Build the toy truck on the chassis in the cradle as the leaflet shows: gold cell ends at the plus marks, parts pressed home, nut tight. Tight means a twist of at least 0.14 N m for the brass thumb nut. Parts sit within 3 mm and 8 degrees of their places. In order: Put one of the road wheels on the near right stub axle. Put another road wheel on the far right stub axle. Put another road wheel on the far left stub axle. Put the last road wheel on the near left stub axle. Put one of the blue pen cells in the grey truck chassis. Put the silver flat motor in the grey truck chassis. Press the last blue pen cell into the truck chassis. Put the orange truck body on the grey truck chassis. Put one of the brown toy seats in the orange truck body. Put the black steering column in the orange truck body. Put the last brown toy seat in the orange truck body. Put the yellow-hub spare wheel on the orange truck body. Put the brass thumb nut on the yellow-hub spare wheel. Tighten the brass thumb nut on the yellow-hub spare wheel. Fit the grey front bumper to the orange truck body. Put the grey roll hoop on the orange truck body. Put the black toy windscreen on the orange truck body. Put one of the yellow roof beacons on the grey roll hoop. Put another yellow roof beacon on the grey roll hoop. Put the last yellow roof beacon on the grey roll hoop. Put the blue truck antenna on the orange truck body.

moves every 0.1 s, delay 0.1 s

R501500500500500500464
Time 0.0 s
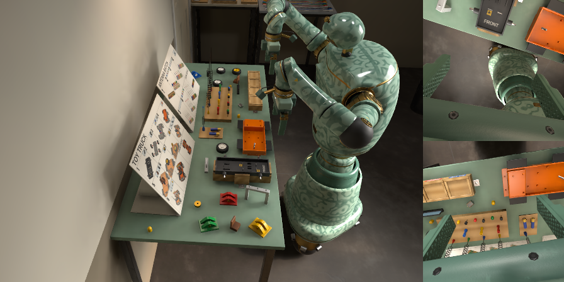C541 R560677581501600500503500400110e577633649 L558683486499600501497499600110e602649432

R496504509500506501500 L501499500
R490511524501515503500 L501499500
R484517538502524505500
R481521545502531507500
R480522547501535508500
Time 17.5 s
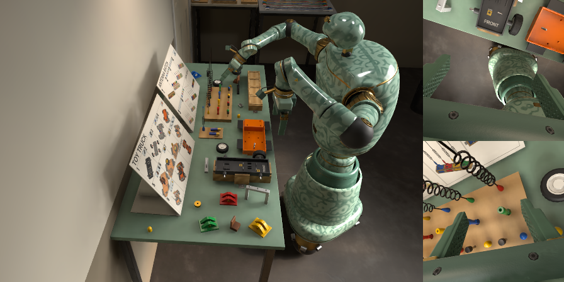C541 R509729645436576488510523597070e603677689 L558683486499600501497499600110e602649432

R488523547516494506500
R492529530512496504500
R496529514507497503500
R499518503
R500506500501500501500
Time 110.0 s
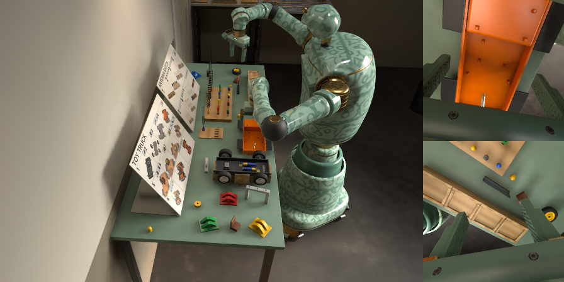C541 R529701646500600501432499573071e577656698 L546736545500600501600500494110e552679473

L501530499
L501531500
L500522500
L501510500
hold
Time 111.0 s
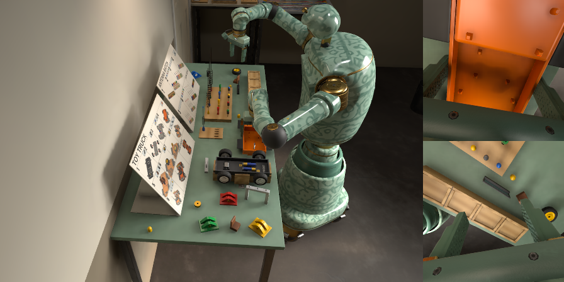C541 R529701646500600501432499573071e577656698 L546749545499600500600501493103e553688473

L501500500500499500490
L501499500500500500490
L500499500500500500490
hold
hold
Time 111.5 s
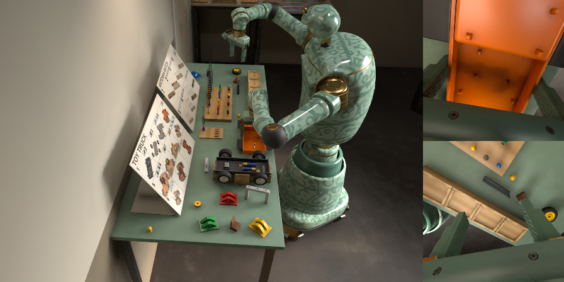C541 R529701646500600501432499573071e577656698 L546749545499600501600501493103e553688473

L501500500
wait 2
L500482500500505500500
L500462499500511500500
L499446496500519500500
L498439490500526500500
L494441478500530500500
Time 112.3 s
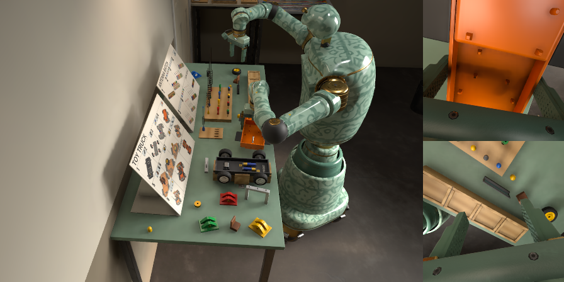C541 R529701646500600501432499573071e577656698 L546736544499600501598501478103e553679472

L490449464500533500500
L487464450500534500500
L485478441499535500500
L483490437499535500500
L483497436499535500500
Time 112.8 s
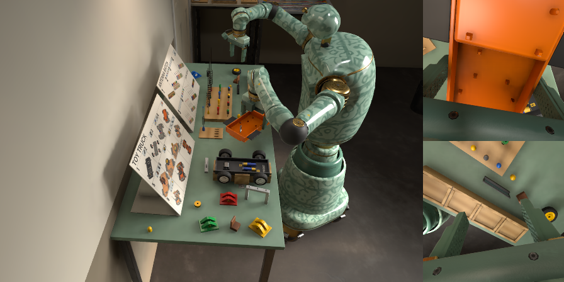C541 R529701645500600501432499573071e577656698 L540713521499600501563501422103e572672454

L483503434499535501500
L484508435499533501500
L486518443499529500500
L488527453499525500500
L493532470500519501500
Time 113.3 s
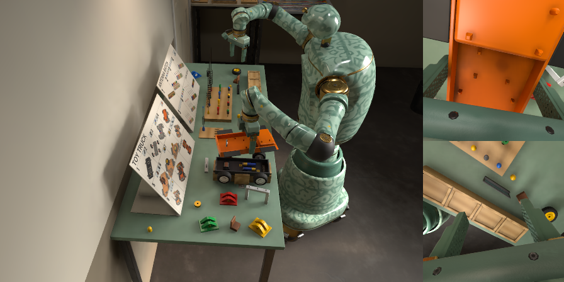C541 R530701645500600501432499573071e577656698 L531718490500600501510501400103e589677445

L497530485500512501500
L500518495
L500506499499502500500
L501500500
L501499500500500500500
